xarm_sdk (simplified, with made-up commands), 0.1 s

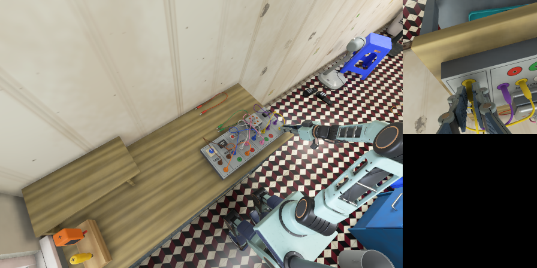R 372 -322 70, 65 0 -76, -1 100 -1, 11. Base. Camera 248 396 952, 36 -30 -88, -58 -81 4
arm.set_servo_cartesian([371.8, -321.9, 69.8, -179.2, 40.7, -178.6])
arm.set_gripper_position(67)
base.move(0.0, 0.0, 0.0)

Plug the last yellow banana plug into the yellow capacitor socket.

arm.set_servo_cartesian([371.2, -322.6, 53.8, -179.5, 39.2, -179.0])
arm.set_gripper_position(0)
base.move(-0.1, 0.1, 0.0)
